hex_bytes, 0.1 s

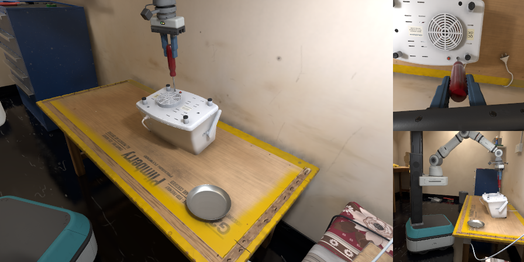R -84 204 861, 9 99 10, -86 2 52, 26. Base. Camera 528, 2 52 85, 100 -4 0

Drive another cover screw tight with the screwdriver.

8008008007FF7FE544FFA800800800
